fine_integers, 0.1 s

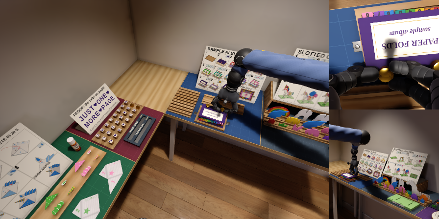R 812 -299 834, 0 0 -100, 49 87 0, 15, tips 0 -20 158, 15 17 160, -15 18 159. Base. Camera 135 0 1587, 66 6 -75, 9 -100 0
81208,-29947,83414,7906,30400,-61,1464,0,-1966,15789,1517,1722,15969,-1517,1776,15910,0,0,0

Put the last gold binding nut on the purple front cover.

81189,-29947,83328,13937,28175,-55,46,0,-1506,15589,1517,1344,15760,-1517,1455,15798,2,1,2
